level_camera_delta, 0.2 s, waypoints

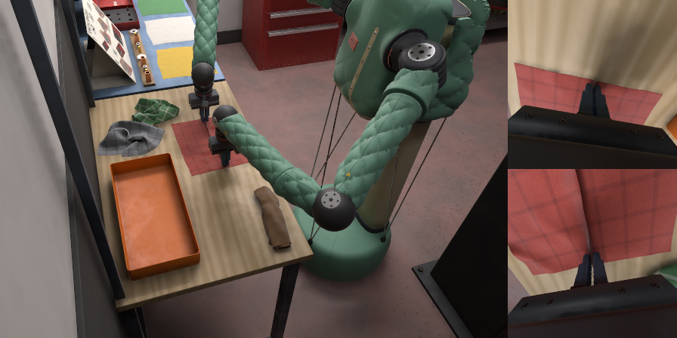R -139 1147 1383, 0 100 -1, -94 0 -35, 6. L -45 1147 1139, 0 100 0, -94 0 -35, 3. Base. Camera 2011, 4 72 70, 100 -5 0

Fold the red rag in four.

R501501500500500500495 L500502500500500500503 B500500500
